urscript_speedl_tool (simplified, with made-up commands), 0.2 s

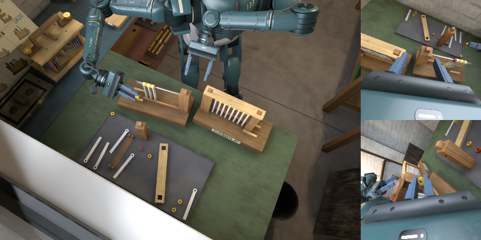R -171 861 463, 88 22 -42, -43 75 -50, 15. L 73 806 528, -25 66 -71, -95 -2 32, 68. Base. Camera 1907, 1 92 38, 100 -1 0

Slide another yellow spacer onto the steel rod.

right: speedl(in_tool([-0.086, 0.020, -0.204, 0.34, 0.39, 0.28]), a=5)
right: rq_move(255)
left: speedl(in_tool([0.000, 0.000, 0.000, 0.00, 0.00, 0.00]), a=5)
left: rq_move(98)
set_base([0.000, 0.000, 0.00])
